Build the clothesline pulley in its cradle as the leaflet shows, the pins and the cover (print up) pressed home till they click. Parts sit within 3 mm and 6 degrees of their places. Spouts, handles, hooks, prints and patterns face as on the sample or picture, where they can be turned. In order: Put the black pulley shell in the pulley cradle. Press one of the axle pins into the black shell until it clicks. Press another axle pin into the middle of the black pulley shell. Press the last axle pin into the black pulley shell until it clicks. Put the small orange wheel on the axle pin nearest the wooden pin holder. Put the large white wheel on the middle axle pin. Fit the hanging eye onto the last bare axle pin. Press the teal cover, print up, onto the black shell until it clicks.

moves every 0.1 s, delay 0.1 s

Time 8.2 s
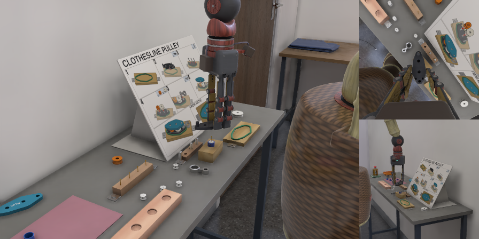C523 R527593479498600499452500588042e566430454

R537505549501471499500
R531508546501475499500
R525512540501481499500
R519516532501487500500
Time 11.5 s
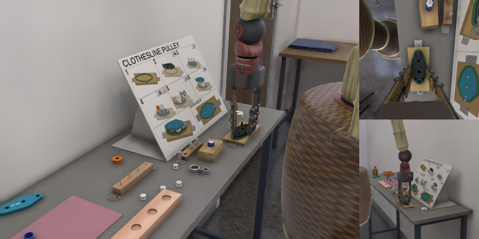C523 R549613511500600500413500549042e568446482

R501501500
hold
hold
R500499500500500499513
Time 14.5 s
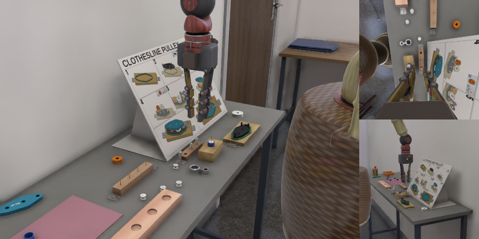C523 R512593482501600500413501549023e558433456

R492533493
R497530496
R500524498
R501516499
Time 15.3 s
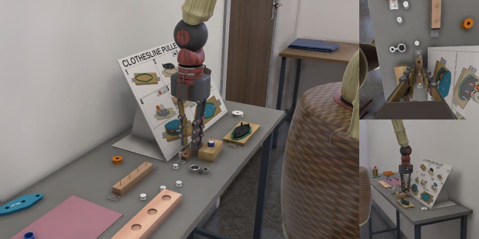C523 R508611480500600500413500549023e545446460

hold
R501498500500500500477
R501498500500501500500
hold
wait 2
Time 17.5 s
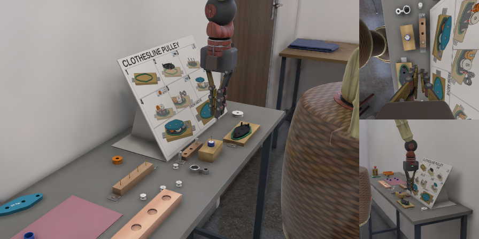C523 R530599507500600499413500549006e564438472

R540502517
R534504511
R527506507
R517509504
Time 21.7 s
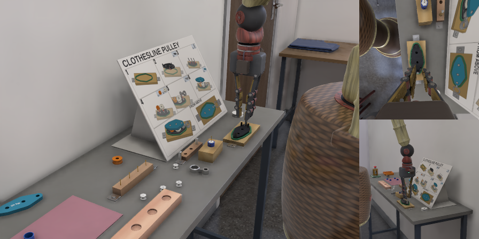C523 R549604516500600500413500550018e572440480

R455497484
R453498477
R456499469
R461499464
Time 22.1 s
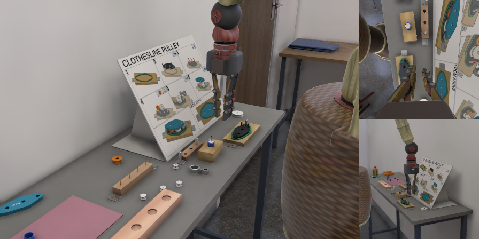C523 R531603510501600500413501550018e562441474

R469500462
R477501464
R485504470
R490507477
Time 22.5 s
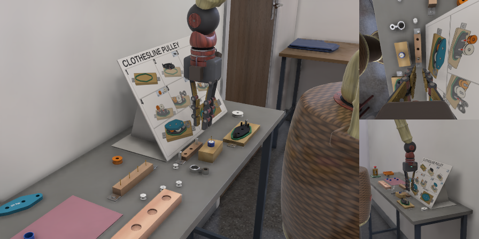C523 R516604494501600501413500549018e553441466

R495511485
R498513493
R501511497
R501508499
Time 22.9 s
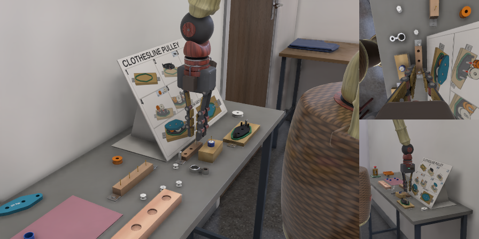C523 R512609487500600500413500549018e549444464

hold
hold
hold
hold
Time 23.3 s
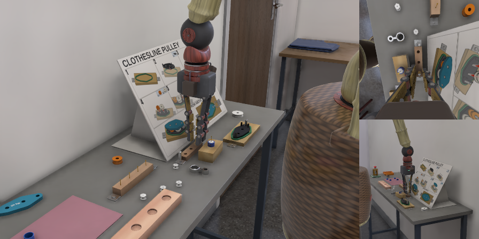C523 R512611487500600500413500549018e547446464

R501499500500500500482
hold
hold
hold
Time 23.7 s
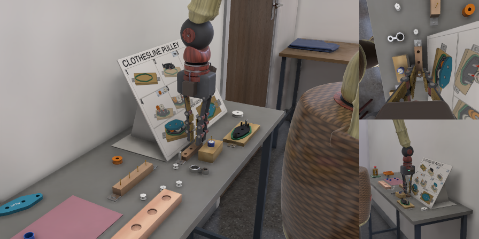C523 R512611487500600500413500549018e547446465

R502498500
hold
hold
hold
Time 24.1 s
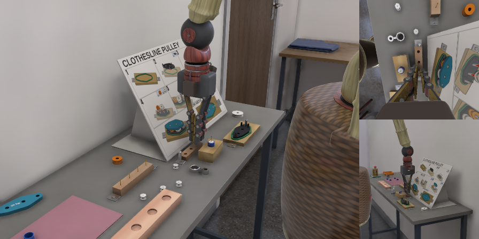C523 R512611487500600500413500549007e547446465

hold
hold
hold
hold
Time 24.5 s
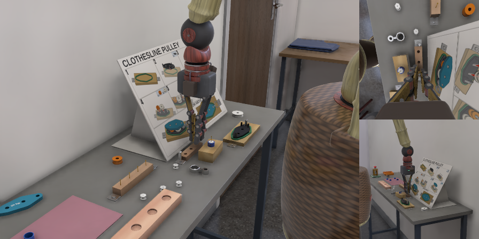C523 R512611487500600500413500549006e547446465

hold
hold
R501493500
R501487501
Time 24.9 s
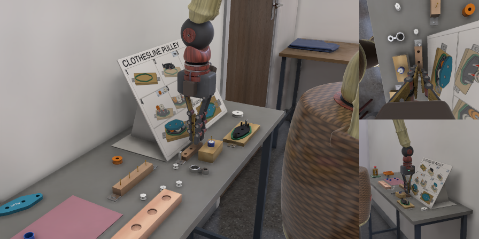C523 R512611487500600500413500549006e547446465

R503481503
R505478507
R509479517
R516483527
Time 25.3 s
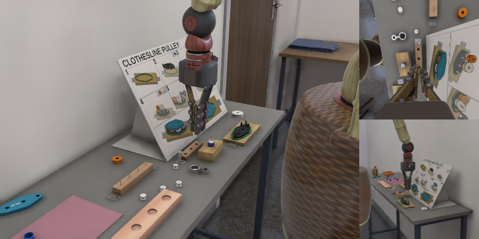C523 R513603489500600500413500549006e552441463

R525489533
R532494534
R537497529
R540498523
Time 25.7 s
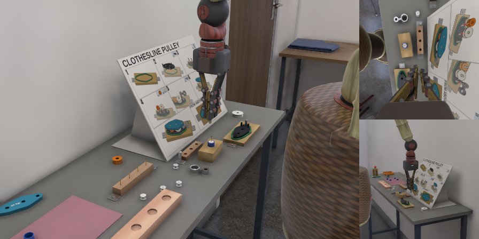C523 R525600503499600499413500549006e560438469

R541500515
R540502509
R535504504
R527506501
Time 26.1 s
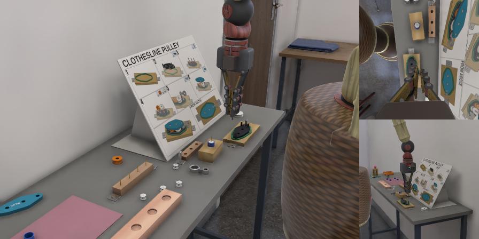C523 R541600510499600500413500550006e568437473

R518510499
R510511499
R505510499
R502507500
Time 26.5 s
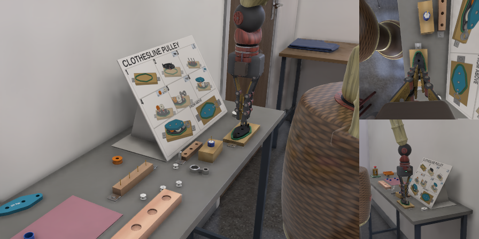C523 R548605509500600500413500549006e571439476

R501503500
hold
hold
hold
hold
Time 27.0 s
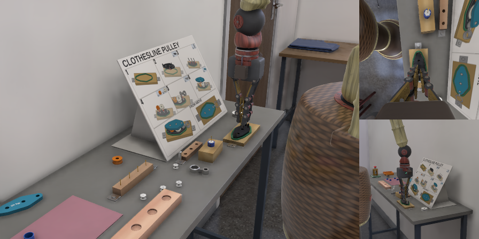C523 R548607510500600500413500549006e570440478

R500500499
R500501499
R501502499
R501502500
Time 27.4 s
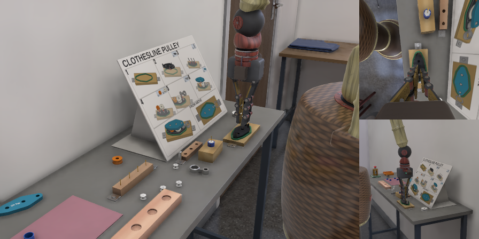C523 R548607509500600500413500549006e569441478

R501502500
R501501500
hold
hold
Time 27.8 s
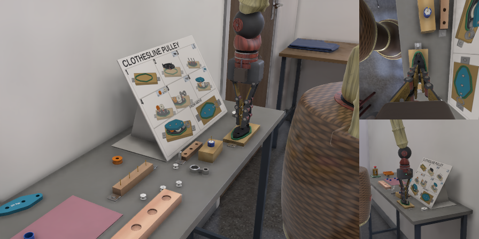C523 R548609509500600500413500549006e569442479

hold
R501500499
R502502499
R502503499
R502505499
R502506499
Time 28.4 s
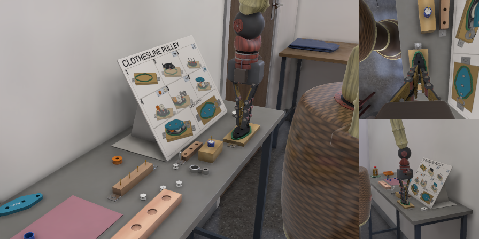C523 R548609509500600500413500549006e569442479

R502507499
R502508499
hold
hold
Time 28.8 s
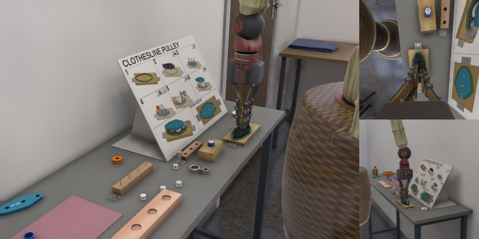C523 R548609509500600501413500550005e568443479

R502503499500500501512
R501499500
R501498500
hold
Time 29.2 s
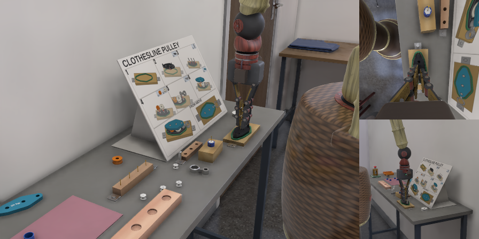C523 R548609509500600500413500550005e569442479

R501498499500500500500
R502498499
hold
hold
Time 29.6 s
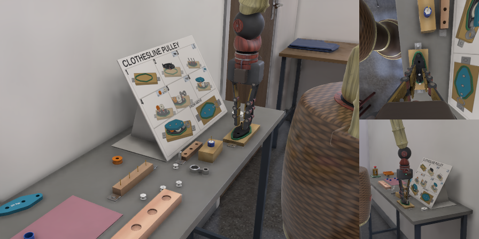C523 R548609509500600500413500550018e569442479

hold
R501493500
R500486500
R496479501
R490476502
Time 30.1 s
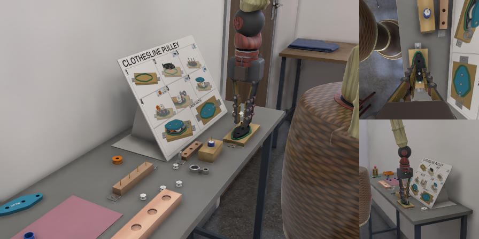C523 R548606510500600500413500550018e570440477

R478477504
R467483504
R458490499
R453495491
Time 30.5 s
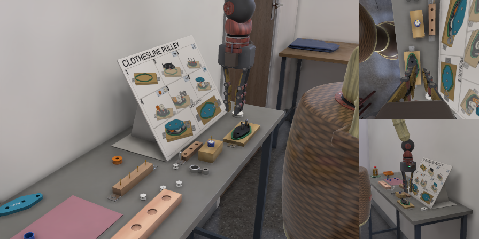C523 R539598511500600501413500550018e569436473

R454497480
R458498471
R463498463
R468499457
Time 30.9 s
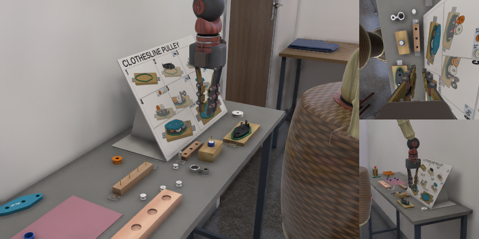C523 R519597504501600500413501550018e559438468

R474501453
R479503452
R484507455499499501500
R488511460
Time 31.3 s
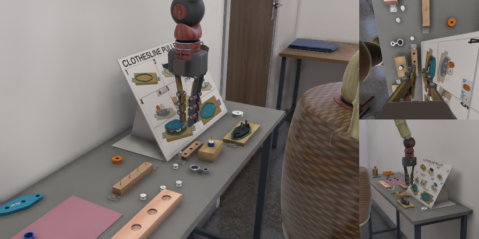C523 R506597484501600501413500549018e551438458

R493515469
R496518478
R499520487
R501520493
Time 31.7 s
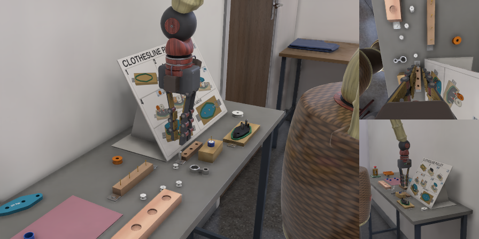C523 R501604470500600500413500549018e545442452

R501515498
R501509500
R501503500
hold
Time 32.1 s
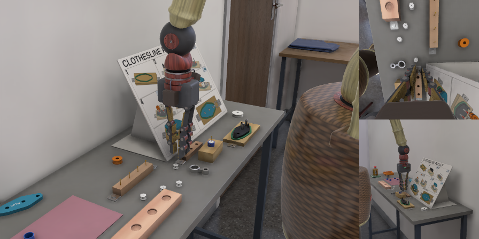C523 R501611469500600500413500549018e540447453

hold
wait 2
R502498500500500500482
hold
hold
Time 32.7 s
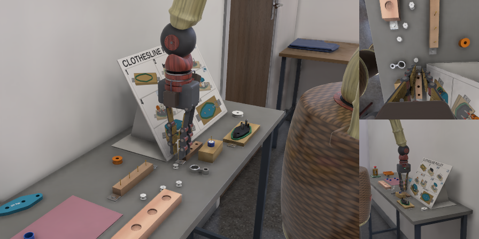C523 R501612469500600500413500549018e540447453

R501499499
hold
hold
hold
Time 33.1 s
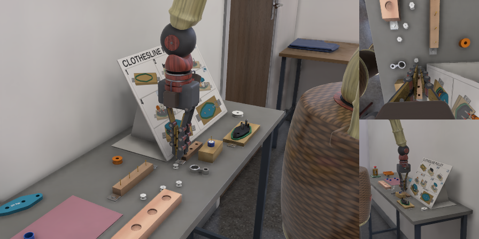C523 R501612468500600500413500549007e540447453

hold
hold
hold
hold
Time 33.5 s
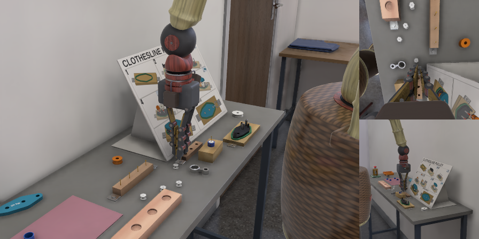C523 R501612469500600500413500549006e540447453

hold
hold
hold
R501492500
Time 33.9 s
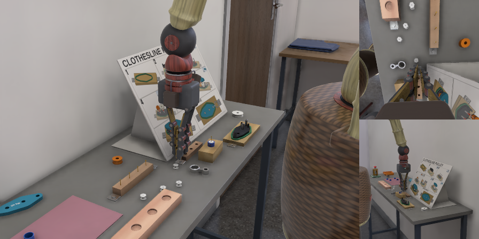C523 R501612469500600500413500549006e540447453

R501485500
R502475502
R503469504
R507469512
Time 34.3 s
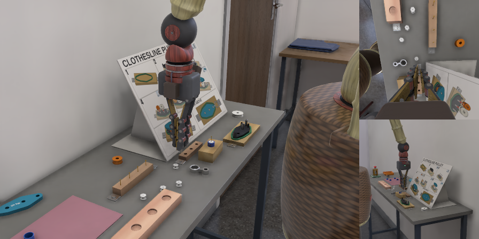C523 R501604469499600500413500549006e544443452

R512474521
R519480531
R526485538
R534492540
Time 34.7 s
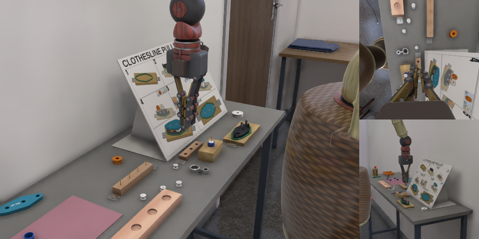C523 R507595479500600499413500549006e553436454

R539496538
R544500533
R546501528
R546505521
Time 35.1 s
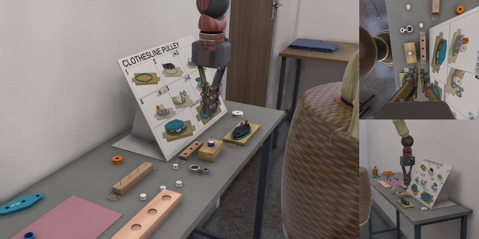C523 R524593495499600499413500549006e562433462

R543509515
R535513510
R526516506
R517519503
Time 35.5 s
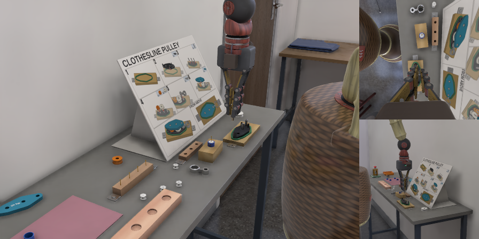C523 R540598502500600500413500549006e569434468

R510519501
R505515500
R502509500
hold
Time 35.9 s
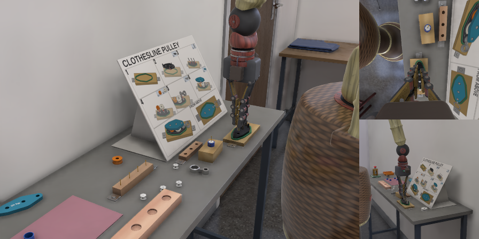C523 R544606502500600500413500549006e568439473

R501500499
hold
hold
R501500500
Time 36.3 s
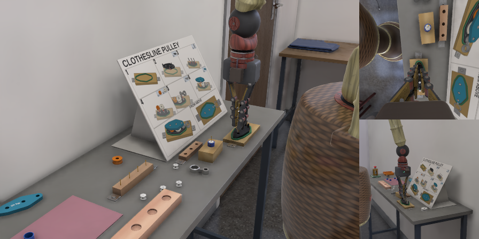C523 R544607502500600500413500549006e567440474

R502501500
R502502499
R501502499500501501500
R501502500
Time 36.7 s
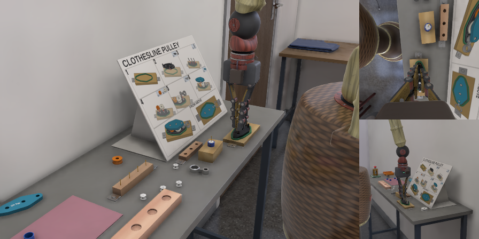C523 R544608502500600500413500549006e567440474

R501501500500500500500
R501500500
hold
hold
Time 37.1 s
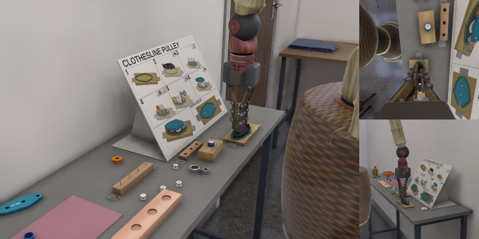C523 R544609502500600500413500549006e566441475

R501500499
R502502499
R502503500
R502505500
R502506499
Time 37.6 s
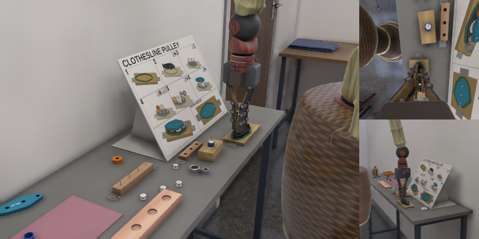C523 R544609502500600500413500549006e566442475

R502507499
R502508499
hold
hold
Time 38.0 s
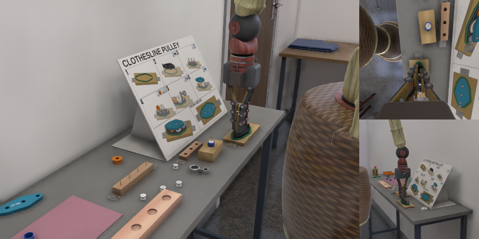C523 R544609502500600500413500549006e565442475

R501503499500500500512
R501499500
R501498500
hold
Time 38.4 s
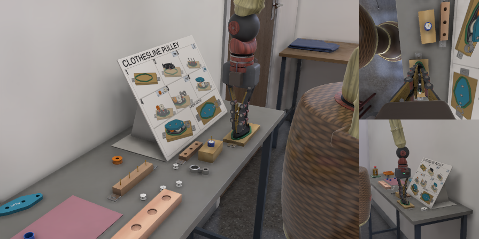C523 R544609502501600500413500549006e565442475

R501498500500500501500
R502498499
hold
hold
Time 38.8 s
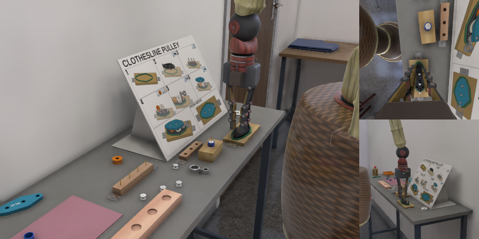C523 R544609502500600500413500549018e566441475

hold
R501493500
R501486500500500500523
R499478497
R497473491500501500500
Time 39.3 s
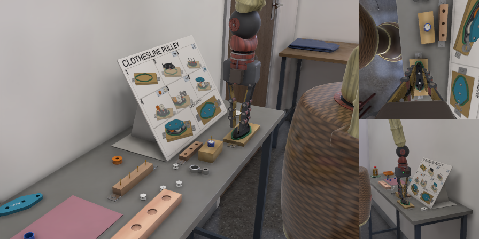C523 R544606502500600500413500549018e567439473

R491473483500504500500
R486478473499507500500
R477485463500514500500
R470491457500522500500
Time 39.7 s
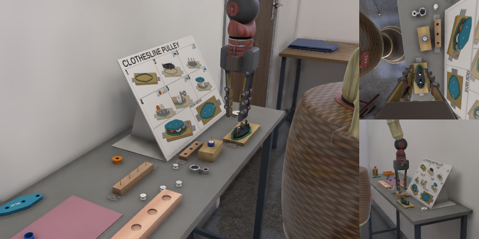C523 R540596495500600500416500554032e570432464

R466496453499527500500
R463498453499529500500
R460499455499529501500
R457499458499529501500
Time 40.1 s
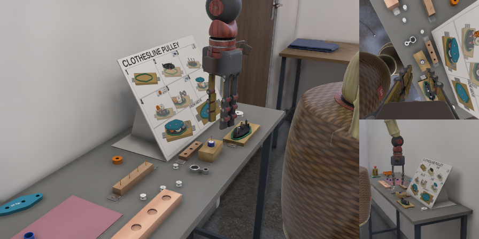C523 R525594476501600501441500581041e563431452

R453499464499529501500
R450499470499528501500
R450499478499526501500
R450500486499525501500
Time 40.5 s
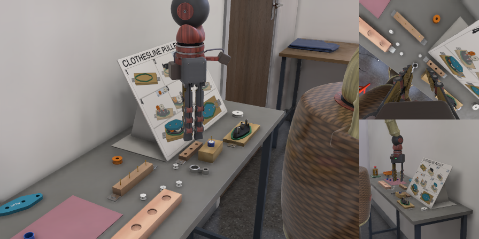C523 R504594460500600501480499598041e553433444

R450500496499525501500
R452501503499524501500
R454503510500523501500
R457506515500522501500
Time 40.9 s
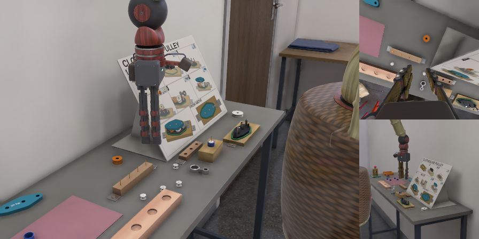C523 R483594457501600500516500599041e541439443

R463510518500519501500
R469513519500515501500
R477516517500511502500
R484518513500507501500
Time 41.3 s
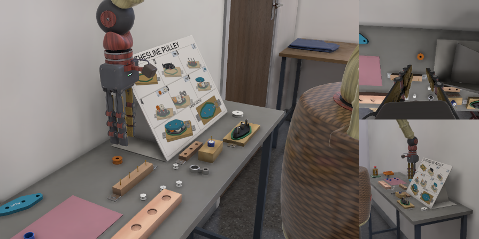C523 R466599464501600500543500590041e530449447

R492520507
R496519504501501501500
R500515501
R501509500
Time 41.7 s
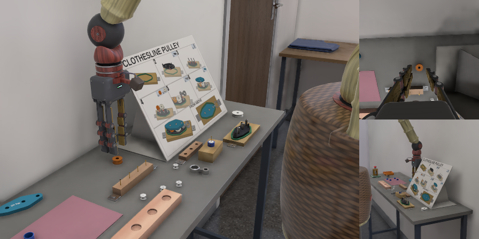C523 R460608468501600500549500587041e524457450

R502503500
hold
hold
hold
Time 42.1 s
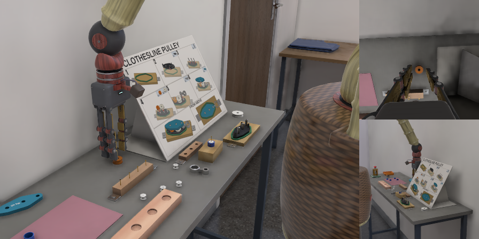C523 R460611468500600500549500587041e523458451

hold
R501501500
R501503500
R501505500
R501506500
